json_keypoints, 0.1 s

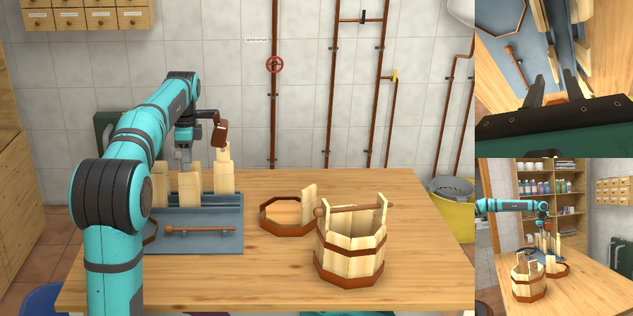R 755 -24 168, 0 0 -100, 100 5 0, 35. Camera -486 -275 829, 89 8 -46, 8 -100 -2
{"arm": {"points": [755.1, -24.3, 288.5, 727.4, -26.0, 168.6, 782.0, -23.0, 168.4]}}

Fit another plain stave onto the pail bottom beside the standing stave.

{"arm": {"points": [755.0, -24.7, 286.2, 727.4, -26.1, 166.3, 782.0, -23.0, 166.1]}}
